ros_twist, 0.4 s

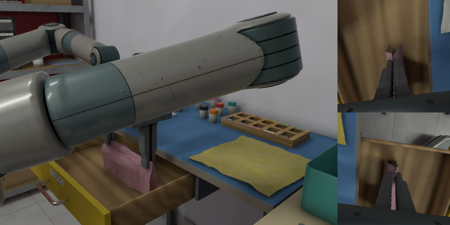R 470 -104 782, 0 0 -100, -100 -1 0, 8. L 468 99 781, 0 0 -100, 100 1 0, 3. Base. Camera 32 -687 1155, 63 72 -30, 76 -65 1

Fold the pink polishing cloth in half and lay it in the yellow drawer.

right_twist: {linear: {x: -0.075, y: 0.001, z: -0.043}, angular: {x: 0.00, y: 0.00, z: 0.00}}
right_gripper: {position: 0.006}
left_twist: {linear: {x: -0.075, y: 0.002, z: -0.042}, angular: {x: 0.00, y: 0.00, z: 0.00}}
left_gripper: {position: 0.006}
cmd_vel: {linear: {x: 0.000, y: 0.000}, angular: {z: 0.000}}
